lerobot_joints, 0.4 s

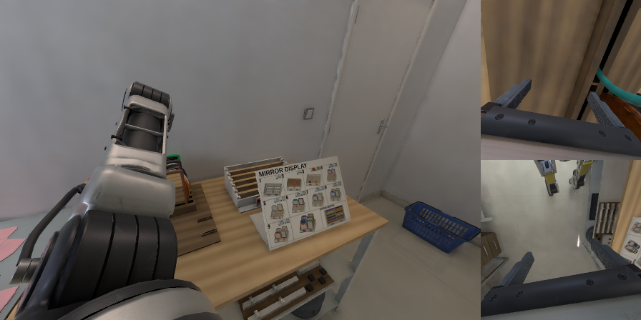R joints 127 37 -90 113 -54 98 -102, 323 -109 404, 0 0 -100, 0 100 0, 110. L joints 143 58 104 94 67 27 27, 61 674 80, 4 20 -98, 20 96 20, 110. Torso joints 476. Base. Head 55 25. Camera 93 76 562, 52 74 -42, 82 -57 0
{"right_j1.pos": 126.8, "right_j2.pos": 36.8, "right_j3.pos": -90.2, "right_j4.pos": 112.6, "right_j5.pos": -54.1, "right_j6.pos": 98.2, "right_j7.pos": -101.6, "right_grip.pos": 100, "left_j1.pos": 143.4, "left_j2.pos": 58.4, "left_j3.pos": 104.3, "left_j4.pos": 93.8, "left_j5.pos": 67.2, "left_j6.pos": 26.6, "left_j7.pos": 26.8, "left_grip.pos": 100, "t1.pos": 476.1, "forward.pos": 0.0, "left.pos": 0.0, "turn_left.pos": 0.0, "pan.pos": 55.1, "tilt.pos": 25.0}

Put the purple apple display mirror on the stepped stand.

{"right_j1.pos": 126.8, "right_j2.pos": 36.8, "right_j3.pos": -90.2, "right_j4.pos": 112.6, "right_j5.pos": -54.1, "right_j6.pos": 98.2, "right_j7.pos": -101.6, "right_grip.pos": 100, "left_j1.pos": 137.5, "left_j2.pos": 64.2, "left_j3.pos": 110.5, "left_j4.pos": 84.9, "left_j5.pos": 62.8, "left_j6.pos": 26.7, "left_j7.pos": 32.8, "left_grip.pos": 100, "t1.pos": 476.1, "forward.pos": 0.0, "left.pos": 0.0, "turn_left.pos": 0.0, "pan.pos": 55.0, "tilt.pos": 25.0}
